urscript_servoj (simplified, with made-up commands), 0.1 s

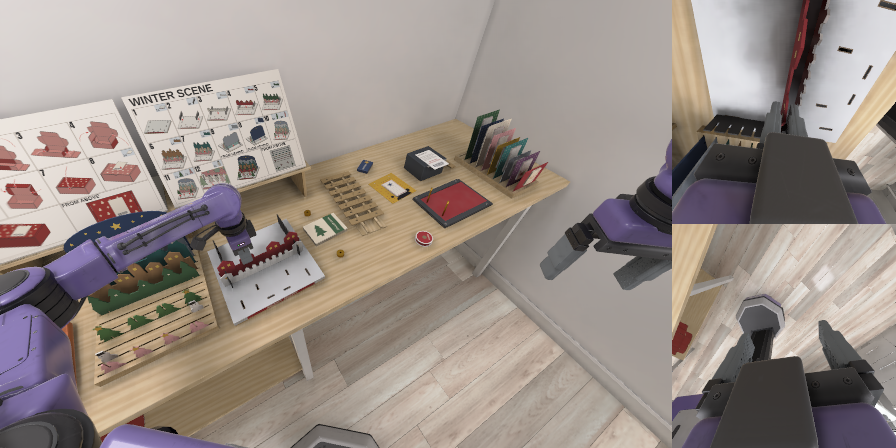R joints 170 65 30 118 -22 -114 75, 400 -320 360, 0 0 -100, 0 -100 0, 94. L joints 65 60 104 91 -72 -99 12, 528 336 80, 0 0 -100, -76 -65 0, 13. Torso joints 787. Base. Camera 129 13 702, 67 11 -74, 16 -99 0
right: servoj([2.9688, 1.1287, 0.5161, 2.0518, -0.3799, -1.9956, 1.3134])
right: rq_move(0)
left: servoj([1.1354, 1.0390, 1.8185, 1.5944, -1.2609, -1.7350, 0.2170])
left: rq_move(220)
set_torso([0.787])
set_base([0.000, 0.000, 0.0000])

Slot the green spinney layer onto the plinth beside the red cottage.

right: servoj([2.9674, 1.1276, 0.5168, 2.0514, -0.3803, -1.9944, 1.3129])
left: servoj([1.1446, 1.0417, 1.8202, 1.5997, -1.2496, -1.7477, 0.2246])
set_base([0.000, 0.000, -0.0004])
